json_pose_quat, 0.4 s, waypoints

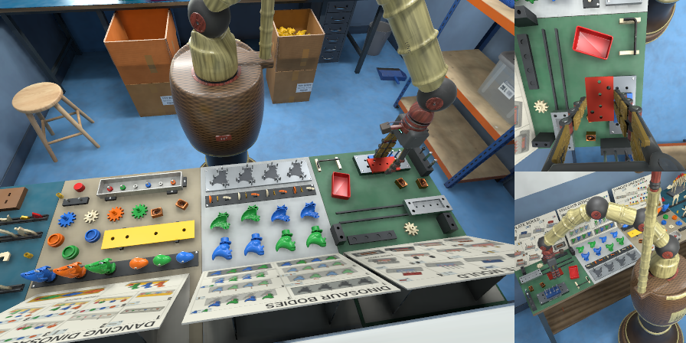R 434 542 118, 0 -1 -100, -100 1 0, 55. Base. Camera 879 27 800, -56 9 -83, 14 99 2
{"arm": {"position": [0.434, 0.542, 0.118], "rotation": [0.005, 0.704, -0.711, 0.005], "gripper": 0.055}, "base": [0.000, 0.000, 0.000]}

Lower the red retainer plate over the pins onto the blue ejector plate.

{"arm": {"position": [0.371, 0.599, 0.118], "rotation": [0.009, 0.704, -0.711, 0.002], "gripper": 0.044}, "base": [0.001, 0.001, 0.001]}
